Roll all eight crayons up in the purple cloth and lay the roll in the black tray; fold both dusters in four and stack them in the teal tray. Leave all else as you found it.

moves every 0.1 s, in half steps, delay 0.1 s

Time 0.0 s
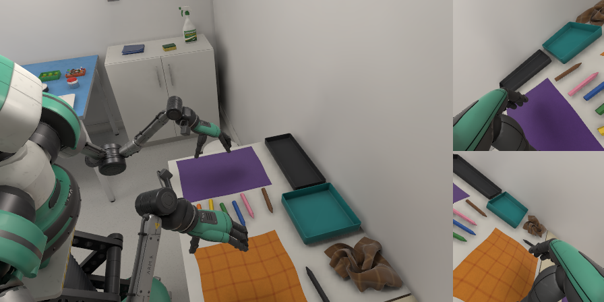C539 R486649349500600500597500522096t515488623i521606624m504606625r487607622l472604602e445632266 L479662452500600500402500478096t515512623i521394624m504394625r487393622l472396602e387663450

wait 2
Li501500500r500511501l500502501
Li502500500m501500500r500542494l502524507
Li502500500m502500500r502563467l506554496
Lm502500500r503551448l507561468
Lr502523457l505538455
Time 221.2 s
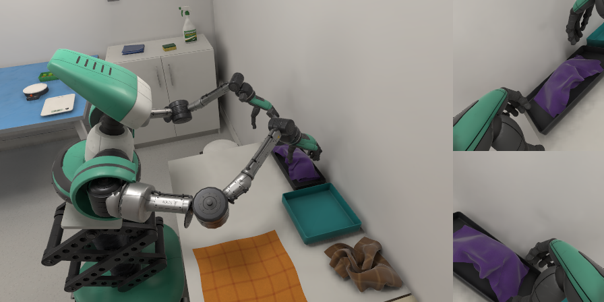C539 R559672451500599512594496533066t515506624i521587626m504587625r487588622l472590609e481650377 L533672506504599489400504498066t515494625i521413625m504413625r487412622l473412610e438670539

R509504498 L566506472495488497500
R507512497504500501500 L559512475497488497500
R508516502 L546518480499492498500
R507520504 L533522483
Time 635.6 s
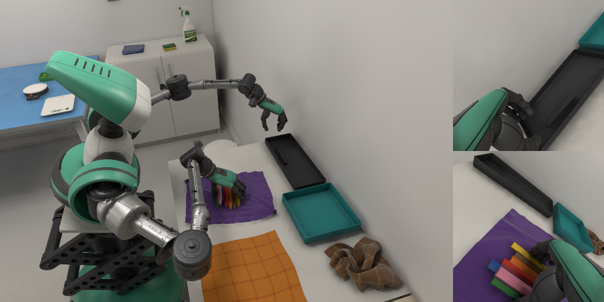C539 R490696434500600500600500507085t516499625i521598626m504599625r488600622l472598606e470655346 L539669498500600500400500504036t515479624i521428625m504428625r487427622l472425610e441639538

Rt500495499r500501500
Rt500499500
Rt500502501
hold
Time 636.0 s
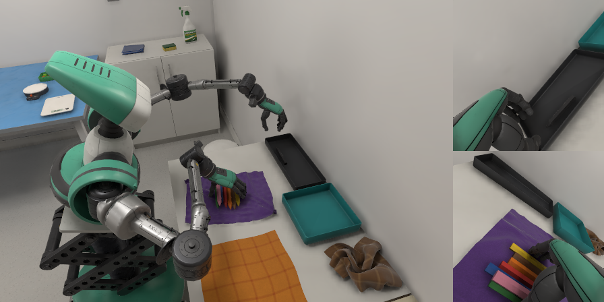C539 R490696434499600500600500507096t515488623i521604625m504605625r488605622l472602604e470655346 L539669498500600500400500504036t515479624i521428625m504428625r487427622l472425610e441639538

hold
hold
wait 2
R498496500t500498499i500502499m500501500r500502500l500502499
R500484500
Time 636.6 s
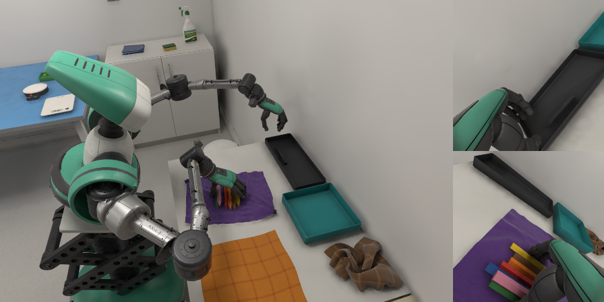C539 R490696434499600500600501507096t515489624i521604625m504605625r488605622l472602603e470655346 L539669498500600500400500504036t515479624i521428625m504428625r487427622l472425610e441639538

R502472500
R502466500
R502468500t500507502i500498500m500497500r500497500l500498501
R508480502t500513502i500493500m500491500r500491500l500493504
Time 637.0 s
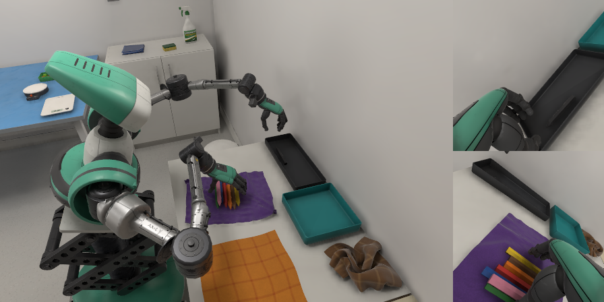C539 R490690434500600500600500507096t515488623i521602625m504606625r487607622l472604603e471654347 L539669498500600500400500504036t515479624i521428625m504428625r487427622l472425610e441639538

R512492501t500514501i500491500m500488500r500489500l500492504
R515496499t500510500i500493499m500488500r500489500l500493503
R515496499i500492499m500488500r500489500l500492503
R515496499i500490500m500488500r500489500l500492503
